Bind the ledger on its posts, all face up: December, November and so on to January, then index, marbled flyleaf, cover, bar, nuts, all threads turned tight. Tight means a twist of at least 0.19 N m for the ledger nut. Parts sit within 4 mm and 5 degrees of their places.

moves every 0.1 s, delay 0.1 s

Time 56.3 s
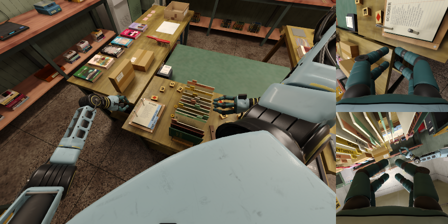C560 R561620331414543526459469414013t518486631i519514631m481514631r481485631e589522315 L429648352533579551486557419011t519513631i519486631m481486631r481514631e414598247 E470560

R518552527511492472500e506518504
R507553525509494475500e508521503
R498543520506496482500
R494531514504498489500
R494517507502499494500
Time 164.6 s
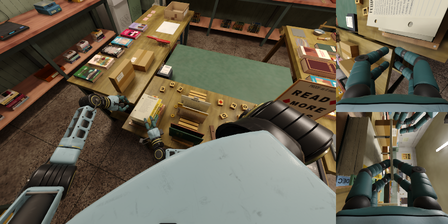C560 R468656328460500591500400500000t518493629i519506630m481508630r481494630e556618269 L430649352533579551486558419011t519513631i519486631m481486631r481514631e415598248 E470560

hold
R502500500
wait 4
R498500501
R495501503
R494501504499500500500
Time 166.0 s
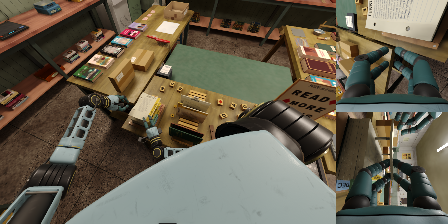C560 R466657329460501591499400501000t518493629i519506630m481508630r481494630e554618269 L430649352533579551486558419011t519513631i519486631m481486631r481514631e415598248 E470560

R501504500497500499500
R501506500497500499500
R501506500497500499500
R501503499
hold
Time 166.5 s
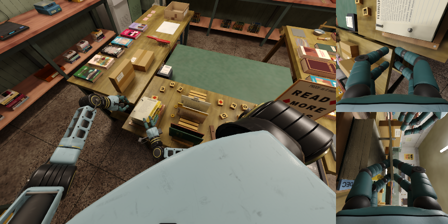C560 R466659329460505591498400504000t518493629i519506630m481508630r481494630e554618269 L430649352533579551486558419011t519513631i519486631m481486631r481514631e415598248 E470560

hold
R501500499499500499500t500519489i500469478m500467476r500532476
R500500499497500499500t500507497i500488494m500487494r500512494
R500501499494501497500t500499500i500501500m500501500r500499500
R500501499491501496500t500497500i500503500m500503500r500497500
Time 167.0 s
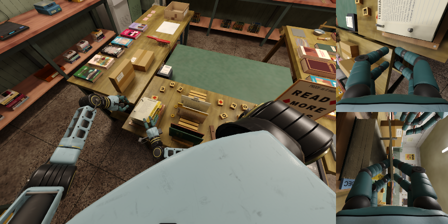C560 R466659329460507591497400506000t518492630i519507630m481508630r481493630e554618268 L430649352533579551486558419011t519513631i519486631m481486631r481514631e415598248 E470560

R501502499488500495500t500497500i500503500m500503500r500497500
R501502500485500494500e507499491
R501502500482500492500
R500502499480500491500
R501502495481500492500
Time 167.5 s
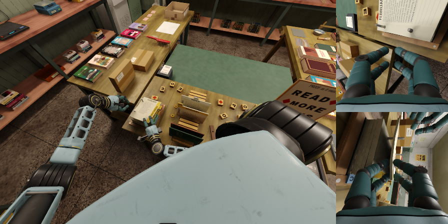C560 R466661329462526589489404524005t518489630i519510630m481511631r481490631e557618264 L430648352533579551486558419011t519513631i519486631m481486631r481514631e415598248 E470560

R503501491485499494500t500501500
R507500483490499496500
R511497477496499498500
R513485478502498500500i500502500m500501500r500499500
R514471484508495502500
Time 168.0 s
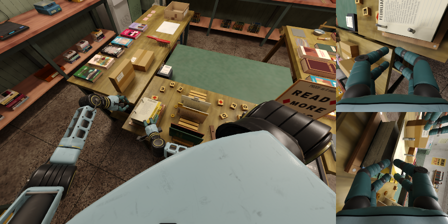C560 R468661325464547581481412543005t518489630i519511630m481511631r481489631e559617258 L430648352533579551486558419011t519513631i519486631m481486631r481514631e415598248 E470560

R515458494514489504500t500498500i500502500m500502500r500497500
R518450503520484505500t500497501i500502500
R522447509524479505500t500497501m500502500
R525448511525477504500t500498501
R529452511526476503500r500499500
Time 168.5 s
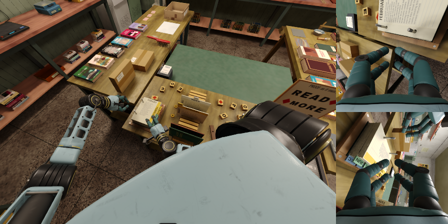C560 R474645323449529581480405522010t518487630i519513630m481513631r481487631e575612261 L430648352533579551486558419011t519513631i519486631m481486631r481514631e415598248 E470560

R533458511526475501500i500501500
R536465511525474499500
R540472511524474496500
R546478511524474493500
R551483510523475490500
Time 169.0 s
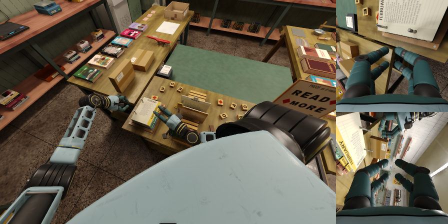C560 R487628327423503563480404481012t518486631i519514630m481514631r481486631e598594281 L430648352533579551486558419011t519513631i519486631m481486631r481514631e414598248 E470560

R558486507523476487500
R564488504523478485500
R571488499523480482500
R575488495522482480500e476409542
R578488492522486478500e470417532
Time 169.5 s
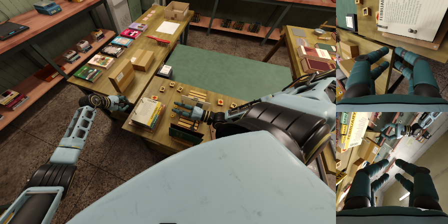C560 R512622329406505535475421444012t518486631i519514630m481514631r481486631e604556305 L429648352533579551486557419011t519513631i519486631m481486631r481514631e414598247 E470560

R581489490521489477500
R582492489521491476500
R580497489521492474500
R574504491520492473500
R565512495519492472500e488485503
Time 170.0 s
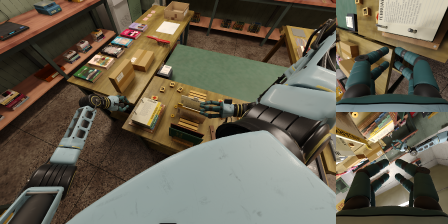C560 R545620325407529524464451420012t518486631i519514630m481514631r481486631e593528314 L429649352533579551486557419011t519513631i519486631m481486631r481514631e414598247 E470560

R550525501516492470500
R535537508514492469500
R518547514512493470500
R505551516510494473500
R496544514507496480500
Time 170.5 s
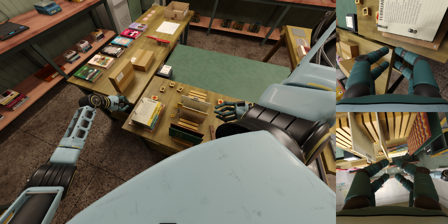C560 R565632326423559524462487408012t518486631i519514630m481514631r481486631e590525315 L429648352533579551486557419011t519513631i519486631m481486631r481514631e414598247 E470560

R492532510504498487500
R493517506
R495507502
hold
hold
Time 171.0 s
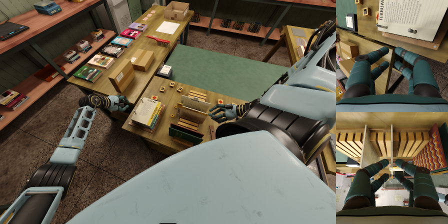C560 R563645331434571525464500407012t518486631i519514630m481514631r481486631e594530314 L429648352533579551486557419011t519513631i519486631m481486631r481514631e414598247 E470560

hold
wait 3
R499499497
hold
hold
hold
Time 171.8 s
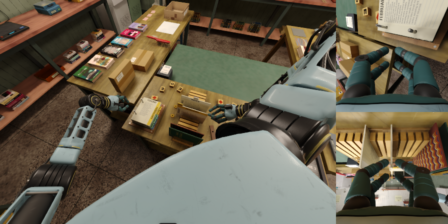C560 R563645331434571525464500407012t518486631i519514630m481514631r481486631e594530314 L429648352533579551486557419011t519513631i519486631m481486631r481514631e414598247 E470560

hold
R495504501
R490509503
R484514506e505514500
R480516507499500501500
R481516507
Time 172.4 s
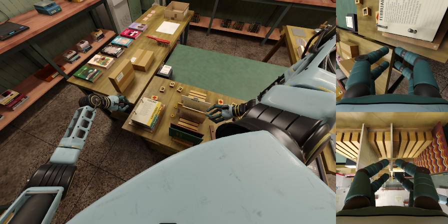C560 R559648332434571525464500407012t518486631i519514630m481514631r481486631e595532314 L429648352533579551486557419011t519513631i519486631m481486631r481514631e414598247 E470560

R484514505
R490508503
hold
R498500499
hold
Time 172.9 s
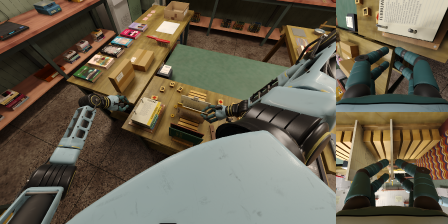C560 R554653334433570525464499407012t518486631i519514630m481514631r481486631e598538313 L429648352533579551486557419011t519513631i519486631m481486631r481514631e414598247 E470560

hold
Rt500505500i500497500m500496500r500504500
hold
Rt500505500i500497500r500504500
Rt500505500i500496500m500496500r500505500
Rt500505500m500496500
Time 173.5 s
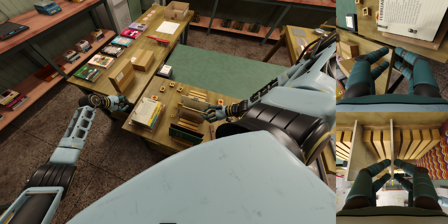C560 R554653334434571525464499407004t518491631i519512630m481511631r481490631e598538313 L429648352533579551486557419011t519513631i519486631m481486631r481514631e414598247 E470560

Rt500502500i500499500m500496500r500505500
Rt500505497i500492496m500492496r500508496
Rt500516490i500474485m500475485r500525485
Rt500526482i500462471m500463471r500537470
Rt500528480i500460468m500461467r500539466
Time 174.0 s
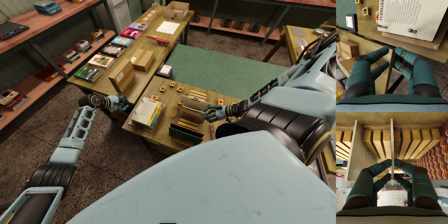C560 R554653334434571525464499407000t518495630i519509630m481508630r481493630e598538313 L429648352533579551486557419011t519513631i519486631m481486631r481514631e414598247 E470560

R503496497t500526481
R510489495t500526482r500538468
R521479491
R532468485
R543458481
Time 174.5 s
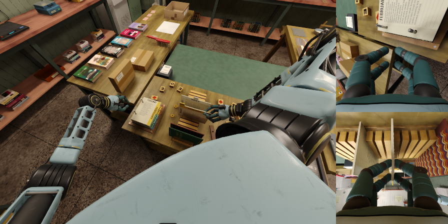C560 R559649333434571525464499407000t518495629i519509630m481507630r481494630e596535313 L429648352533579551486557419011t519513631i519486631m481486631r481514631e414598247 E470560

R550451478e477462505
R555446477e477467504
R557445476e480472502
R557444476e484478500
R557444476
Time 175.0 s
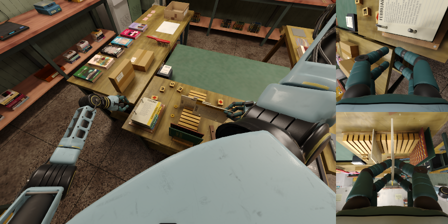C560 R580629324434571525464499407000t518495629i519509630m481507630r481494630e587520315 L429648352533579551486557419011t519513631i519486631m481486631r481514631e414598247 E470560

R557444476
R557443475
R539453477497501507500
R509470480492503517500e509508498
R476491485488504526500e512515501
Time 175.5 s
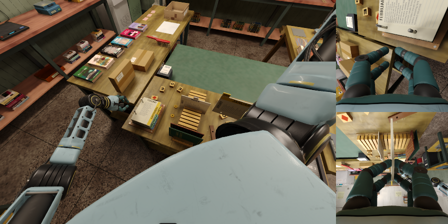C560 R601607315432569524463497407000t518495629i519509630m481507630r481494630e585515313 L429648352533579551486558419011t519513631i519486631m481486631r481514631e414598248 E470560

R452507490486505530500e513519502
R438516494486506531500e514520501
R429519495486508531500e515522499
R424519495487510531500e517524497
R421518494487511529500
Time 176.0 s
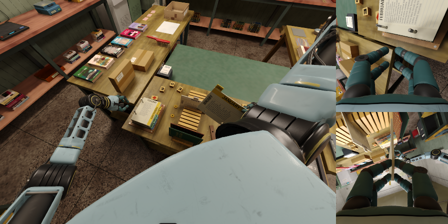C560 R580610312411540521463463414000t518495629i519509630m481507630r481494630e590522313 L429649352533579551486557419011t519513631i519486631m481486631r481514631e414598247 E470560

R419517495488513528500
R418516495488514526500
R417514495488515525500t500525483m500461467r500538467
R417513495487516523500
R416512495488516522500
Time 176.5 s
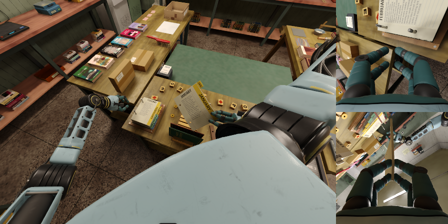C560 R546616311407508535468436430000t518495629i519509630m481507630r481494630e599536310 L429648352533579551486557419011t519513631i519486631m481486631r481514631e414598247 E470560

R416511495488517522500
R416511495488517521500
R416511496487518521500
R416513498487518521500
R415514500487518522500
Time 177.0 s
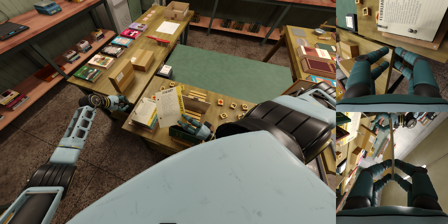C560 R512621311420487558477416450000t518495629i519509630m481507630r481494630e606568298 L429648352533579551486557419011t519513631i519486631m481486631r481514631e414598248 E470560

R416516505487517523500
R417519510486517524500
R424526520486516524500
R434534532486516524500
R448542537487513521500
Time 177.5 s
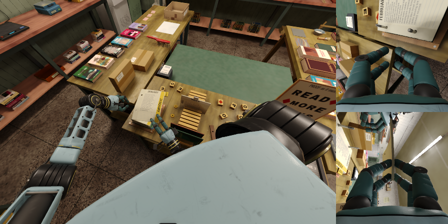C560 R480629316445475579499405469000t518495629i519509630m481507630r481494630e583608279 L430648352533579551486558419011t519513631i519486631m481486631r481514631e414598248 E470560

R460550535490510517500
R473548525491506509500
R486539514490504501500
R496528505488502495500e490501498
R502521499487501492500
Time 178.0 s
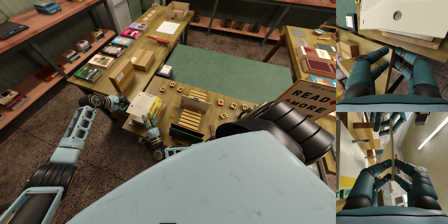C560 R467647328459478589512402482000t518495629i519509630m481507630r481494630e554618275 L430648352533579551486558419011t519513631i519486631m481486631r481514631e415598247 E470560

R504518498487501491500
R505515498488501492500
R504512499491501493500t500524484i500460467
R502507499494501496500
hold
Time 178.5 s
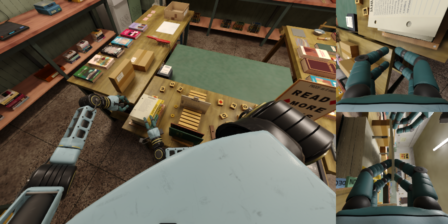C560 R468655328459498591501400498000t518495629i519509630m481507630r481494630e556618273 L430648352533579551486558419011t519513631i519486631m481486631r481514631e415598248 E470560

R501501499499500499500
R501500499
hold
hold
hold
hold
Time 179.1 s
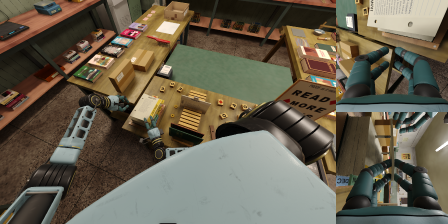C560 R468656328460500591500400500000t518495629i519509630m481507630r481494630e557618273 L430648352533579551486558419011t519513631i519486631m481486631r481514631e415598248 E470560

hold
R501499500
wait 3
R498500501
R495501502499501500500
R494501503
R495502502
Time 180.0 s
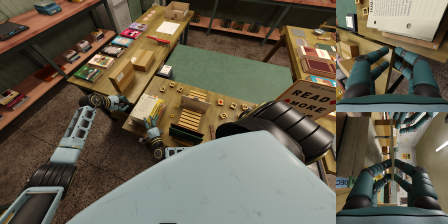C560 R467656329460500592500400500000t518495629i519509630m481507630r481494630e556618273 L430648352533579551486558419011t519513631i519486631m481486631r481514631e415598248 E470560

R496501500499500500500
R497501498
R499501498499500499500
R500502499499500499500
R501504499498500499500
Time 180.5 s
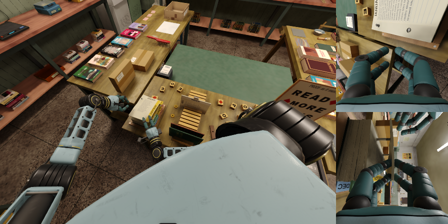C560 R466657329460502592499400501000t518495629i519509630m481507630r481494630e554618273 L430648352533579551486558419011t519513631i519486631m481486631r481514631e415598248 E470560

R501506499496500499500
R501505499
R500503499498500499500
hold
Rt500524485m500461466r500539466
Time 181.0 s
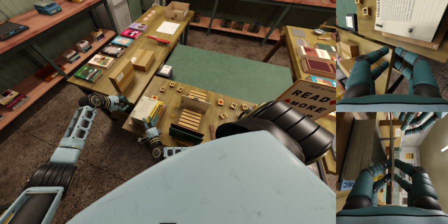C560 R466659329461506592498400505000t518495629i519509630m481507630r481494630e554618272 L430648352533579551486558419011t519513631i519486631m481486631r481514631e415598248 E470560

hold
R501499499
Rt500513494i500477487m500477486r500523486
R501499499498500499500t500500499i500501500m500500501r500500499
R501500500496500498500t500498500i500502500m500502500r500498500
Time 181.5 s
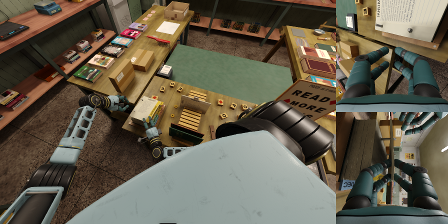C560 R466659329461506592498400505000t518494630i519509630m481508630r481493630e554618272 L430648352533579551486558419011t519513631i519486631m481486631r481514631e415598248 E470560

R501500500493500497500t500496500i500504500m500504500r500496500
R501500500490500496500t500497500
R500500499487500494500
R500500499484500493500i500499500e507499493
R500500499481500492500
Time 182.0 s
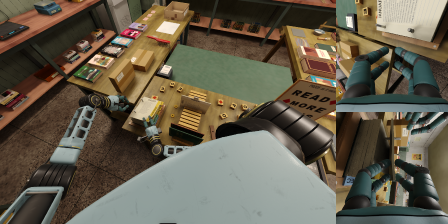C560 R466659329462520590492402518007t518490630i519513630m481512630r481489630e556618270 L430648352533579551486558419011t519513631i519486631m481486631r481514631e415598248 E470560

R501500498480500492500
R501500495482499493500
R504500488487499495500
R508499481493500497500
R512493478498499498500
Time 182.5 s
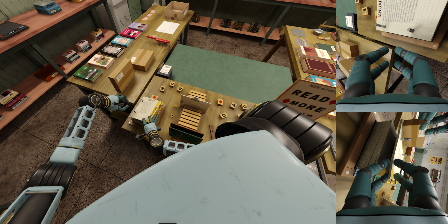C560 R467660327464545582482411541005t518490630i519512630m481512630r481489630e559618266 L430649352533579551486558419011t519513631i519486631m481486631r481514631e415598248 E470560

R515480481503497500500t500498500r500499500
R518467493509492501500
R523457507515486502500t500497500i500501500m500501500r500498500
R527452519521481501500t500498501i500502501m500502501
R531450525524478501500t500498501r500498501
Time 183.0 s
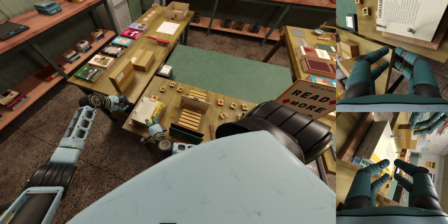C560 R473649324456538581478407531008t518488630i519512630m481512630r481487630e570615266 L430648352533579551486558419011t519513631i519486631m481486631r481514631e415598248 E470560

R534452527525476500500i500502501
R537455528524475500500
R539461527524474498500t500499500m500501500
R541467528523474496500
R544474527523474492500
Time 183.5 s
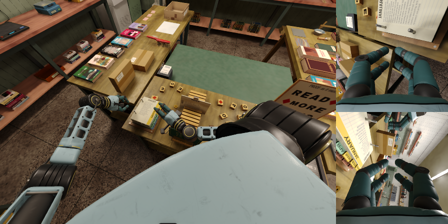C560 R487630334429512569474404490012t518486631i519514631m481514631r481486631e594597283 L430648352533579551486558419011t519513631i519486631m481486631r481514631e414598248 E470560

R549481526522474489500
R556486523521475487500
R564487519520476484500
R571487513519478482500
R575486507519481480500e482411529
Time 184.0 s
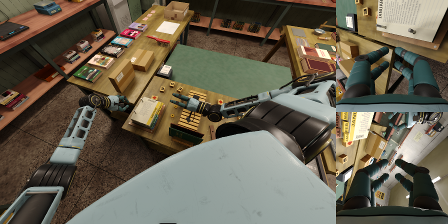C560 R510623344410510543468418453012t518485631i519514631m481515631r481486631e605562303 L429649352533579551486557419011t519513631i519486631m481486631r481514631e414598247 E470560

R578486501518483479500e477422520
R580486497517486478500
R582488495516487478500
R582491493517488477500
R579497494517488476500
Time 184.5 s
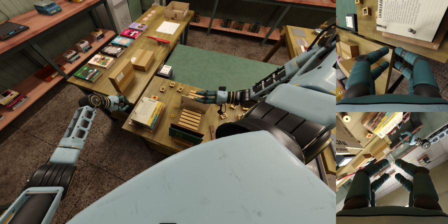C560 R542619343408530527460443428012t518485631i519514631m481515631r481486631e596529311 L429648352533579551486557419011t519513631i519486631m481486631r481514631e414598247 E470560

R574505497517488474500e489482501
R562518502517488473500e494495503
R548534507517489471500
R531547512516490472500
R516556515515492474500
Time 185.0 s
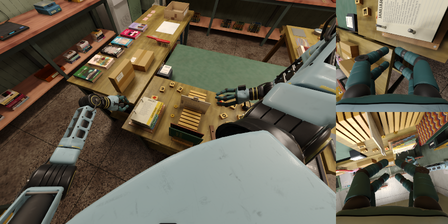C560 R569626344421557523459479411012t518485631i519514631m481515631r481486631e592523312 L429648352533579551486557419011t519513631i519486631m481486631r481514631e414598247 E470560

R504552516512494480500
R496541512508496486500
R494526508
hold
R498504501501500498500
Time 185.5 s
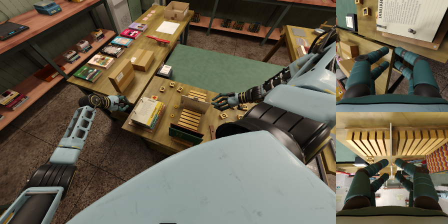C560 R570644349433570525464499407012t518485631i519514631m481515631r481486631e597533312 L429648352533579551486557419011t519513631i519486631m481486631r481514631e414598247 E470560

hold
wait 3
R499499498
hold
R498499498
hold
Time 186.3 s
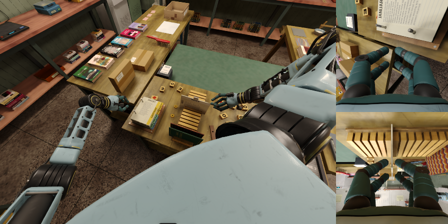C560 R570645350434571525464500407012t518485631i519514631m481515631r481486631e597534312 L429648352533579551486557419011t519513631i519486631m481486631r481514631e414598247 E470560

hold
hold
R495503500
R490508503
R483514505
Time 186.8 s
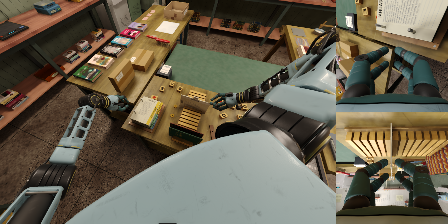C560 R569646350434571525464500407012t518485631i519514631m481515631r481486631e597534312 L429648352533579551486557419011t519513631i519486631m481486631r481514631e414598247 E470560

R480517507
R481516506
R484513505
R490508503
hold
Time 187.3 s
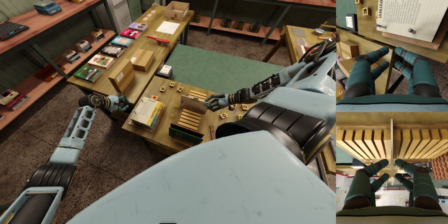C560 R562652353434571525464500407012t518485631i519514631m481515631r481486631e600541311 L429648352533579551486557419011t519513631i519486631m481486631r481514631e414598247 E470560

hold
hold
Rt500505500i500495500m500495500r500506500
hold
Rt500505500i500495500m500495500
Rt500505500i500495500m500495500r500506500
